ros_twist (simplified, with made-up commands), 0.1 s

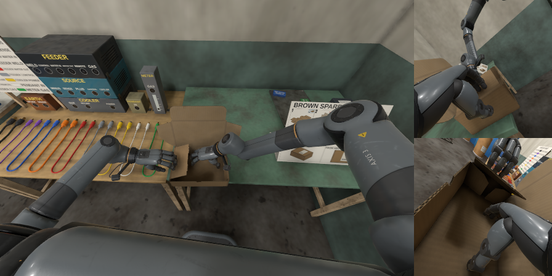R 461 55 792, 1 -1 -100, 9 100 -1, 96, tips 16 -15 119, 30 111 120, 6 115 118, -19 114 117. L 387 209 869, 8 -53 -85, -12 84 -53, 43, tips 17 -14 124, 26 -72 124, 6 -77 124, -16 -80 121. Base. Camera 119 8 1462, 60 7 -79, 12 -99 0

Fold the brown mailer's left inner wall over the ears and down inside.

right_twist: {linear: {x: 0.000, y: 0.000, z: 0.000}, angular: {x: 0.00, y: 0.00, z: 0.00}}
right_gripper: {position: 0.096}
right_thumb: {thumb_x: 0.000, thumb_y: 0.000, thumb_z: 0.000}
right_index: {index_x: 0.000, index_y: 0.000, index_z: 0.000}
right_middle: {middle_x: 0.000, middle_y: 0.000, middle_z: 0.000}
right_ring: {ring_x: 0.000, ring_y: 0.000, ring_z: 0.000}
left_twist: {linear: {x: 0.008, y: -0.037, z: -0.020}, angular: {x: -0.11, y: -0.01, z: -0.06}}
left_gripper: {position: 0.038}
left_thumb: {thumb_x: 0.000, thumb_y: -0.017, thumb_z: -0.002}
left_index: {index_x: 0.000, index_y: 0.000, index_z: 0.000}
left_middle: {middle_x: 0.000, middle_y: 0.000, middle_z: 0.000}
left_ring: {ring_x: 0.001, ring_y: 0.014, ring_z: 0.000}
cmd_vel: {linear: {x: 0.000, y: 0.000}, angular: {z: 0.00}}
